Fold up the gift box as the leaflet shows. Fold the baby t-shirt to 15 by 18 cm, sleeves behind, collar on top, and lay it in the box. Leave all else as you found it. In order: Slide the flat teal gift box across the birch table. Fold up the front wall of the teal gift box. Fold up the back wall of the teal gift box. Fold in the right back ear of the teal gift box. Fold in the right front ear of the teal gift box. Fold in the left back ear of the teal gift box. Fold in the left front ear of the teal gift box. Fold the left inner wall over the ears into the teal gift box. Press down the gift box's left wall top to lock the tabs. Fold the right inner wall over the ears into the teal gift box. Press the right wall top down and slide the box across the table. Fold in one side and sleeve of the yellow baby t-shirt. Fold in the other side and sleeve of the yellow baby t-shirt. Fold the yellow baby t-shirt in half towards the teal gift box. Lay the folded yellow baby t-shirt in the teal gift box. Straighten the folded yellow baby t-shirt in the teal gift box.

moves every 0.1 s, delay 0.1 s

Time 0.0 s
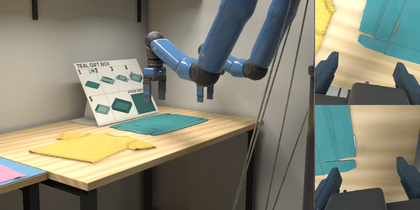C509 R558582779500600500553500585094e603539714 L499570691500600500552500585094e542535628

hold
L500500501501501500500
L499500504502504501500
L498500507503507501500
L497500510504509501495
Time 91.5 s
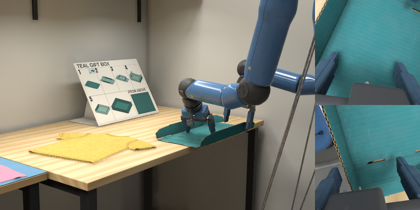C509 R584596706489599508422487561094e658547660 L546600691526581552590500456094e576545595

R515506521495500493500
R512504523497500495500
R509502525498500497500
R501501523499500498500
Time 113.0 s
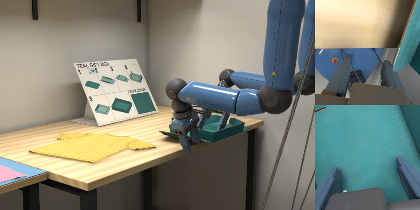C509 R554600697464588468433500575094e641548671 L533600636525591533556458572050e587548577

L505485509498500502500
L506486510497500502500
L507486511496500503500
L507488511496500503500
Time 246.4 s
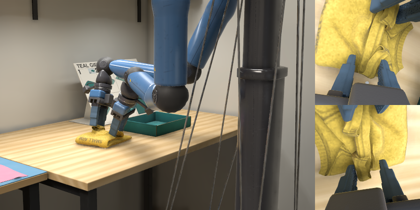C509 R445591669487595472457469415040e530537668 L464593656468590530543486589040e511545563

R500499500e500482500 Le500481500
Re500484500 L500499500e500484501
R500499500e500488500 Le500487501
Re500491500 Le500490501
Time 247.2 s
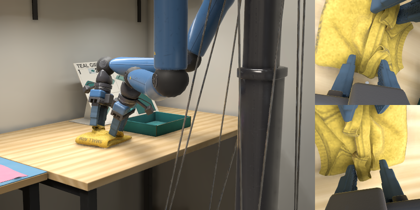C509 R445590669487595472457469415040e530526668 L464593656468590530543485589040e511534563

hold
hold
R499502499503501498500 L500499499500501497500
R499505498506503495500 L500499499501501494500
R499505498507503495500 L499499500502501494500
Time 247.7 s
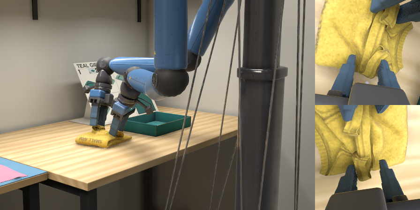C509 R445591669488596473456471415040e530525667 L464593656469590530543485589040e511534564

R499504499507503495500 L499499501503502495500
R500504500506502496500 L499499501503502495500
R501503501505502496500 L500499501502501495500
R501503500505501497500 L501499501502501495500
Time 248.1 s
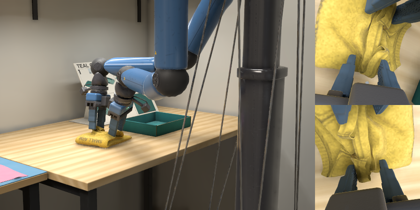C509 R445593668494598483451483415040e526524666 L464593656478591534543478587040e512534564

R501502501504501497500 L501500501502501495500
R502501502503501498500 L501500502501501495500
R502500504502500498500 L502500503501501495500
R503501506502500498500 L503501505501501496500
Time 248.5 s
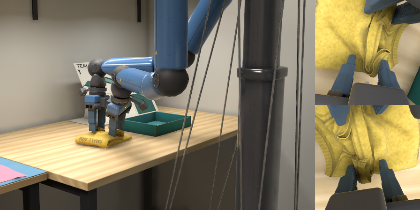C509 R445594669498599490449490415040e524523665 L464593656486592537543472586040e511534565

R504500508502500499500 L504501507501501496500
R505500509502500499500 L505501508501501496500
R505500509502500500500 L505501507501501497500
R506501508 L505500508501501498500
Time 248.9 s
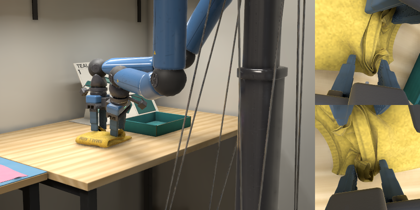C509 R447594672501600493449494414040e525523665 L466593659492592539542468585040e510534567

R506501508501500500500 L505499508501500498500
R505500508 L505499508501500498500
R504500508501500500500 L506500509501500498500
R505500509502500500500 L506500509501500499500
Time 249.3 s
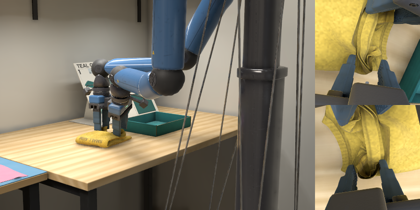C509 R449595676500600494449495414040e527524666 L468593663495592540542465584040e509534569

R505500508 L505499508501500499500
R503500505 L503499505
hold
hold
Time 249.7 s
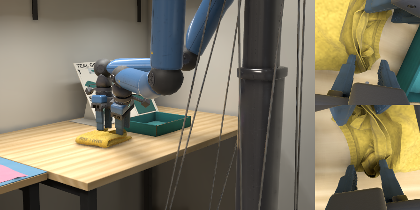C509 R451595679500600496449497414040e528525667 L470593666497591541541464584040e508534571

hold
hold
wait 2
R503501502 L502500504501500500500
R505502505501500501500 L503500508502500499500
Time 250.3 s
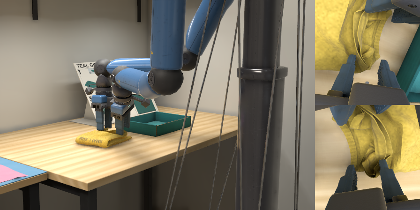C509 R451595679500600496449497414040e528525667 L470593666497591541541464584040e508534571

R506502507 L504500509
R506501507501500501500 L504501508501500500500
R505501507501500500500 L504501508502501500500
R505502506501500500500 L504500508
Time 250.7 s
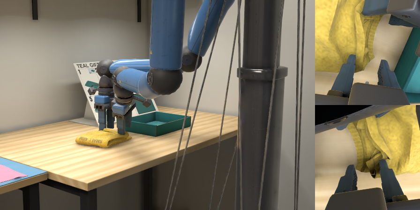C509 R453596681499600497449497414040e531526667 L471594670497590543541462583040e507534572

R505501506501500500500 L504500508501500499500
R505501507 L504500508
R505501508501500499500 L505500508501499500500
R505501507 L505500508
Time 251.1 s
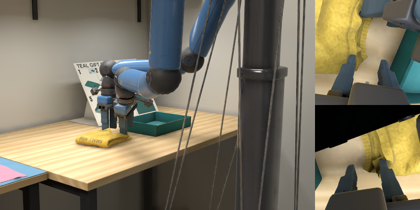C509 R455596684499600498449498414040e533527667 L473594673498590545541460582040e507533574

R504501506501500500500 L503500506501500500500
R504500506 L502500505501500501500
R503498504 L502498503502500501500
R502495503 L503495502
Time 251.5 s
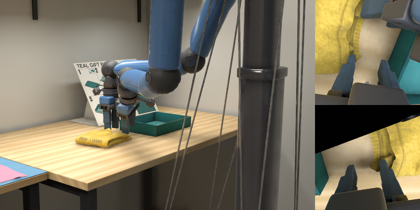C509 R457597687500600500449500414040e534527668 L475594676497589546540459582040e506533576

R501492503499500500500 L503492501501499500500
R501489503 L503489500501499501500
R500486503498500501500 L503486499502499501500
R500485502498500501500 L503486499
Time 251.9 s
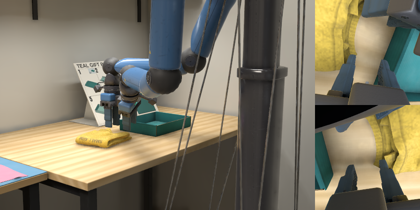C509 R458594689500600499449499414040e535527668 L476591677496588548540458581040e507533574

R500491500 L502491499
R500497500 L500497500500500501500
hold
L500500500
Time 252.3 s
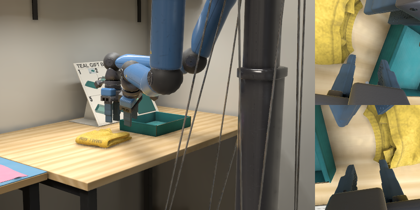C509 R458590689499600497449497414040e535528669 L476587676495587549540457581040e508534573

R500500500500501500500 L500500499500501500500
R502498502499506501500 L499499497499506502500
R504497505499512501500 L497498494497512505500
R504497506499515501500 L495498493496514507500
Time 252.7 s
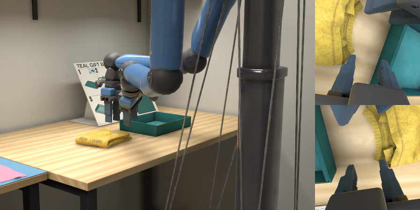C509 R458589690498600496446496416040e536528669 L476587676496587548544458579040e508534573

R505497506498516501503 L494499493496515507503
R505497506498516501500 L494499492496515506500
R505497505499516500500 L494499492497515506500
R505497504499516500500 L494499493497515506500
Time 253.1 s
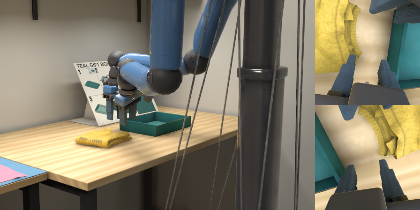C509 R460588693495600495427493432043e538529669 L474586672497590544565468569040e507533573

R505497504498516501500 L494499493496516506500
R506497504498516501500 L493498493496516507500
R506497504498516501500 L492499493496516507500
R506497503498516500500 L492499494496516506500
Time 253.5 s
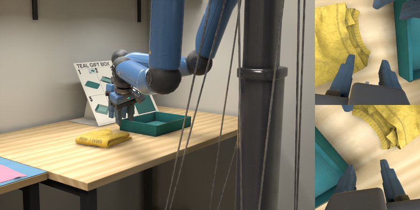C509 R462587694493600494413491452043e541529669 L471586669499592540582478552043e507533574

R506497502498517500500 L492499494496516505500
R506498501498517501500 L492499494497517506500
R506498500497517501503 L492499494497517506500
R506497500497517500500 L491499495496517505500
